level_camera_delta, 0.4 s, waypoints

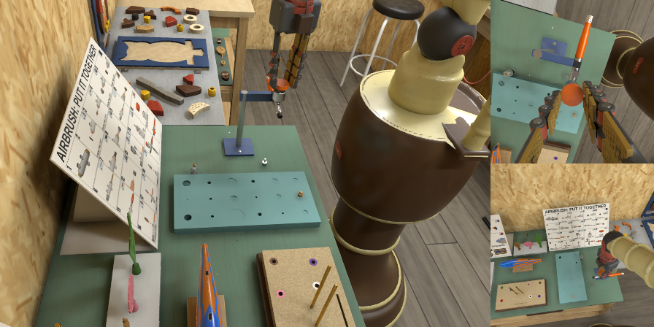R 131 463 790, 0 100 0, 91 0 42, 33. Base. Camera 713, 7 68 73, 100 -10 0

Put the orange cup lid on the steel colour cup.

R498506499500500500492
